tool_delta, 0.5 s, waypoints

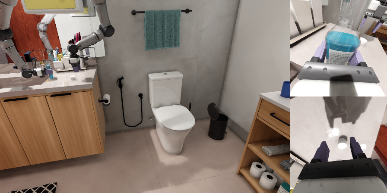R -587 370 1324, 0 100 0, 11 0 -99, 60. L -840 383 1369, 87 5 50, 50 0 -87, 61. Base. Camera 1385, -1 44 90, 100 3 0

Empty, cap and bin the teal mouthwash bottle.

R500501501 L507500497500500500490 B500500500
